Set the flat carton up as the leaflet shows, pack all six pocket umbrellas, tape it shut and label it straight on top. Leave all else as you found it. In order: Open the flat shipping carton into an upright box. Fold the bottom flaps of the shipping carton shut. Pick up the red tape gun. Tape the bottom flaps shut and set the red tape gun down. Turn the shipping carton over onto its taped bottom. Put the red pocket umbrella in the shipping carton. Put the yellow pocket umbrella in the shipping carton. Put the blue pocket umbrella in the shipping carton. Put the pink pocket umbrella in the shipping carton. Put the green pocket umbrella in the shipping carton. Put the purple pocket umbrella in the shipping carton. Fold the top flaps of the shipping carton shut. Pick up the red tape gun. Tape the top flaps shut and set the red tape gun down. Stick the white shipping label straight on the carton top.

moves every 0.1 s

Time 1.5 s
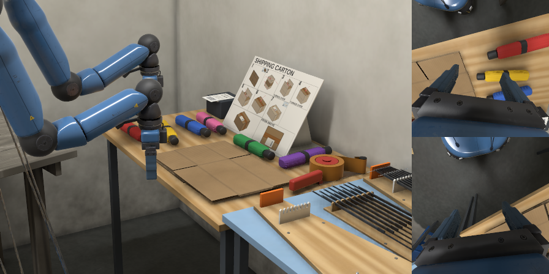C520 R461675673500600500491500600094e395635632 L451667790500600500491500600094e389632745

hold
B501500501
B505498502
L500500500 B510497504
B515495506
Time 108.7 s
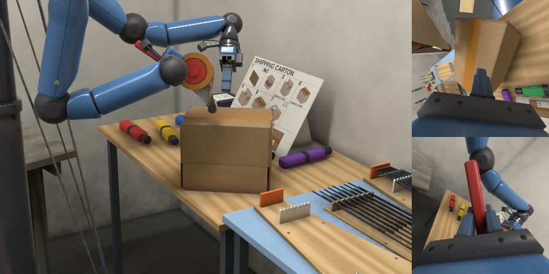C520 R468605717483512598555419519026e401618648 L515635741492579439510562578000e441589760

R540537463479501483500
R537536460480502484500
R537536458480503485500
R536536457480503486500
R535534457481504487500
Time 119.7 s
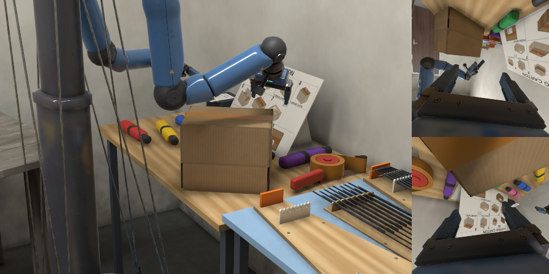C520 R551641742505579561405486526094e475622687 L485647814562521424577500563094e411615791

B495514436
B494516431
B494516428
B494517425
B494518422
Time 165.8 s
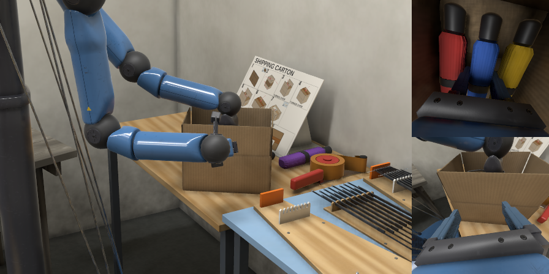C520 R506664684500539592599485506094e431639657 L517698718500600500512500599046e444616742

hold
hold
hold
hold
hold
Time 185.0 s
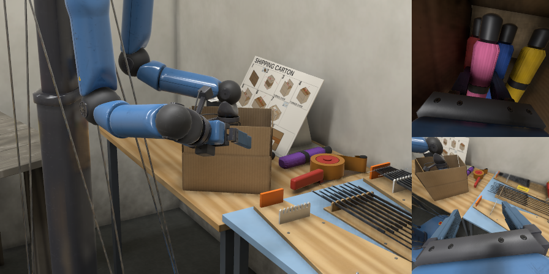C520 R514630606552548571585475454094e436612628 L516688709499599485512515598045e443612744

L500503500500500500509
hold
L500498500
hold
L500500500
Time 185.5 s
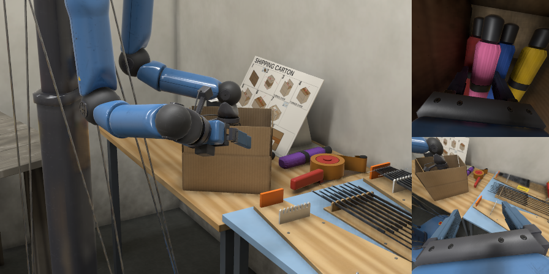C520 R514629606552548571585475454094e436612628 L516689709499599485512515598054e444612744

hold
hold
L500495501
L500488502
L500480504
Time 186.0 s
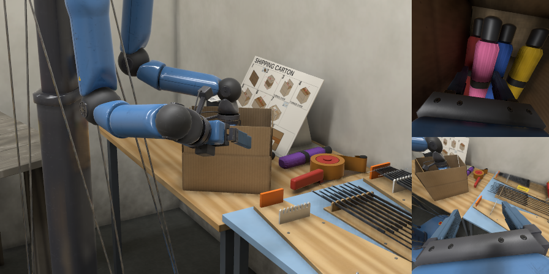C520 R514630606552548571585475454094e436612628 L516685709499599485512516598054e443612744

L500471505
L500462506
L501456508501500500500
L501452508502500500500
L501449509502500500510
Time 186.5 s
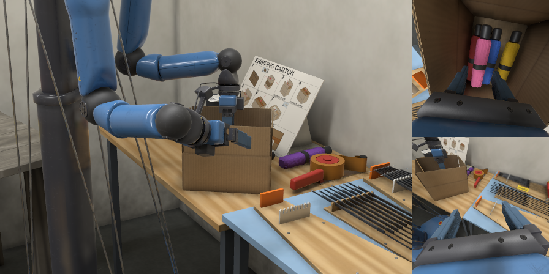C520 R514629606552548571585475454094e436612628 L516662713499599486512514598054e441611744

L503450511503501498500
L506454515503503495500
L511463526502507492500
L516474539503511489500
L520486549503515490500
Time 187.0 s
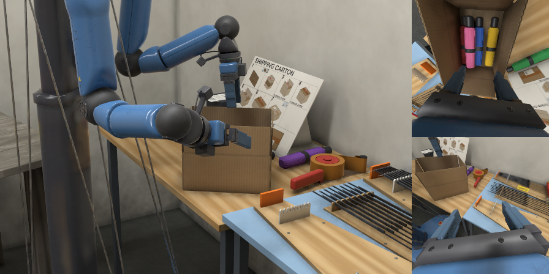C520 R514630606552548571585475454094e436612628 L521642725510599490523508597064e441611742

L522497555504518494500
L523507557505520497500
L522516556505521500500
L520526551505520502500
L519534547505520503500
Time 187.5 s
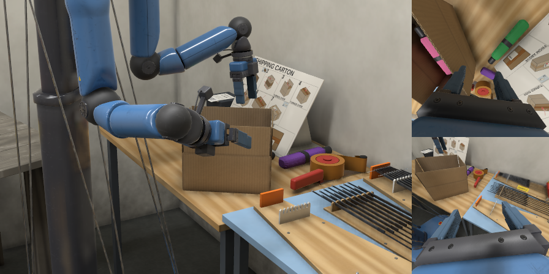C520 R514630606552548571585475454094e436612628 L534649757510599492560501580064e453613738

L516541542506519503500
L514546538506518504500
L512549532505517504500
L511547526504515503500
L507537518503511502500
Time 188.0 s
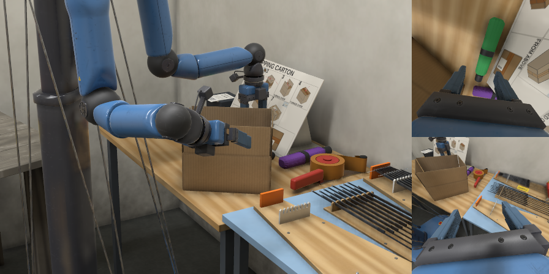C520 R514629606552548571585475454094e436612628 L540672774502600497581500559064e466612743

L504524511503507501500
L502511506502503501500
hold
hold
hold
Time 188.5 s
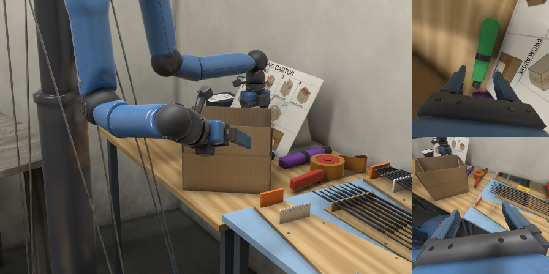C520 R514629606552548571585475454094e436612628 L541678777500600499584501554064e469612745

L500506501
L500512503500501500500
L501519506
L501525507500502500500
L500528506
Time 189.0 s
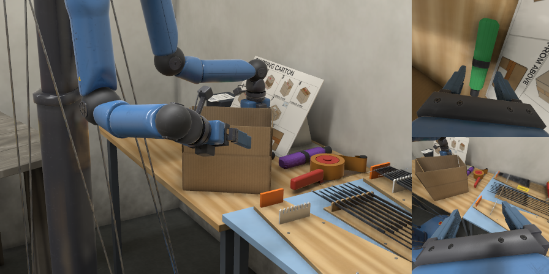C520 R514629606552548571585475454094e436612628 L541688780499600499586501552064e471612746

L500528504
L500524502
L500518500500500499460
L500512499500500499460
L500507500500500500460
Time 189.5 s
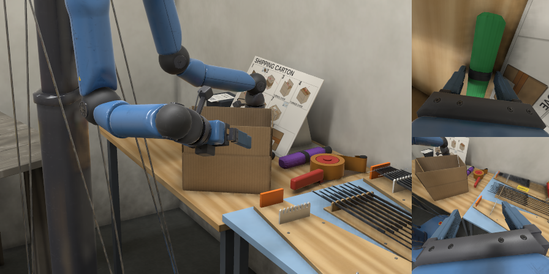C520 R514629606552548571585475454094e436612628 L541699780500600499586500551064e474611748

L500503500
L500501500500500500460
L500500500501500500460
L500500500500500500490
L500500500500500500490
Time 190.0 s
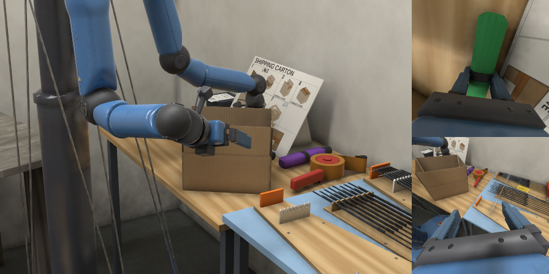C520 R514629606552548571585475454094e436612628 L541700780500600499586500551045e475611748

L500500500500500500490
hold
hold
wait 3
L500493500
L500484500500501500500
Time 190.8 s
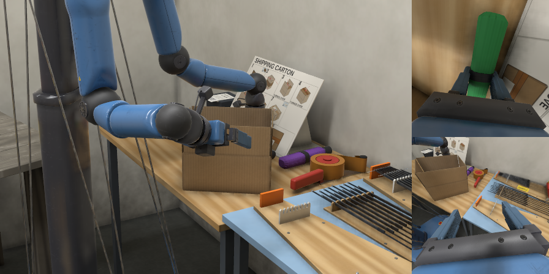C520 R514630606552548571585475454094e436612628 L541698780500600500586500551045e474611748

L499472500500503499500
L498461499501507499500
L496456497502515499500
L495454495502522499500
L494453493503527498500
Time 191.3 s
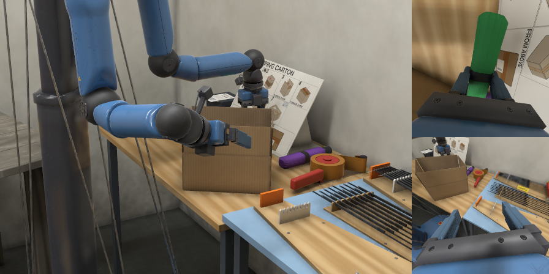C520 R514629606552548571585475454094e436612628 L540675779503600502596497526045e467612744

L494454492503530497500
L493455491503531497500
L492455490503531497500
L492456488504531497500
L492459484504531498500
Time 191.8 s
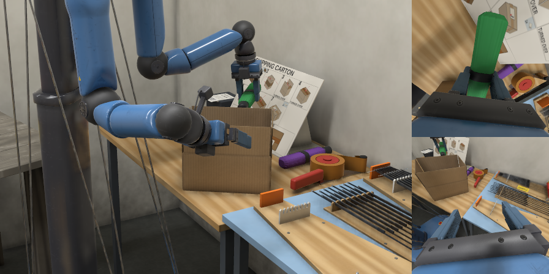C520 R514629606552548571585475454094e436612628 L535650773511599505594491466045e458613740

L491463479504530498500
L490468474504530497500
L489475468504531497500
L488481462504531497500
L487489457504530499500
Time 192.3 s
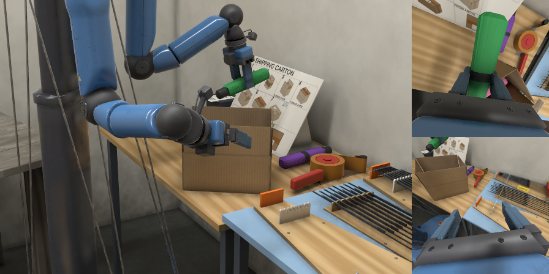C520 R514630606552548571585475454094e436612628 L530636757519598505563492422045e449613737

L485496453504530501500
L485501450504531502500
L485504449504531502500
L485506451504529502500
L486507455503526502500
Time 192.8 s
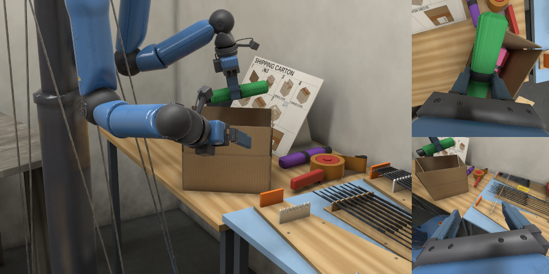C520 R514629606552548571585475454094e436612628 L521637728518598503504502400045e439611743

L489506466502520502500
L493504479502512501500
L497502490501506500500
hold
hold
hold
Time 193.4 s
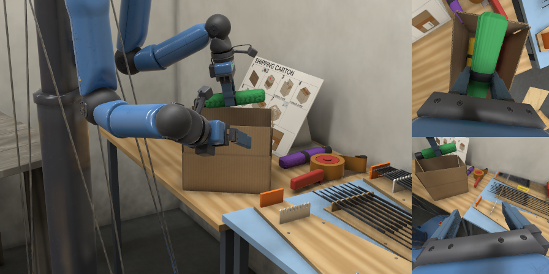C520 R514630606552548571585475454094e436612628 L519639720517598502487505401045e440611746

L500507501501500502500
L499516502502500504500
L499527504505500506500
L499537506507500508500
L499542507506500508500
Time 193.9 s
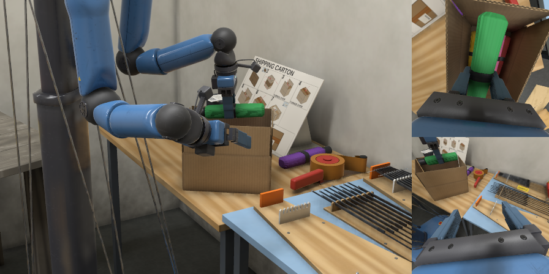C520 R514629606552548571585475454094e436612628 L518648721509599508487509401045e442611746

L499543507505500506500
L499542507
L499540506502500500500
L499537506
L500534505
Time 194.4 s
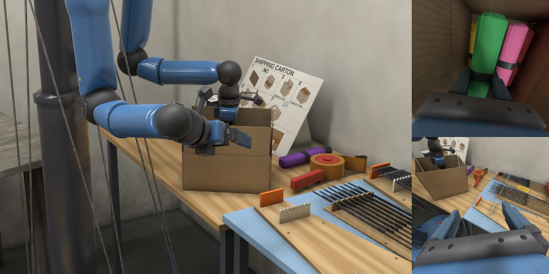C520 R514629606552548571585475454094e436612628 L518672725502599515486515402045e442612745

L500528504
L500522503501500500500
L501517502
L501513502
L500508501
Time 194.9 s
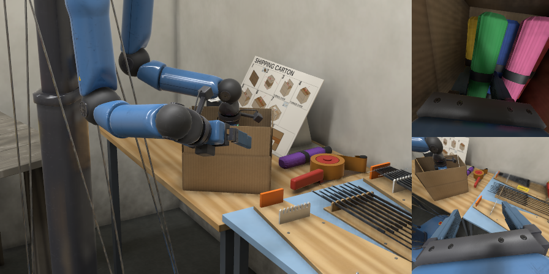C520 R514630606552548571585475454094e436612628 L518687727502599516486516402045e444612744

L500505500500500500510
L500502500500500500506
hold
L499499500
hold
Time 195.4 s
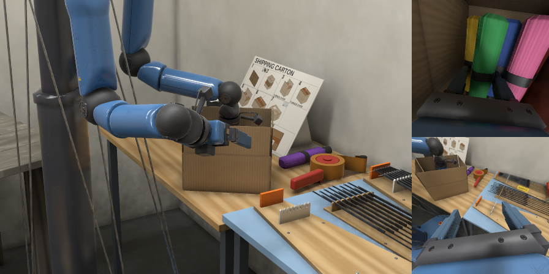C520 R514629606552548571585475454094e436612628 L518689727502599516486516402052e444612744

hold
hold
hold
L500495500
L500489499
L500480497
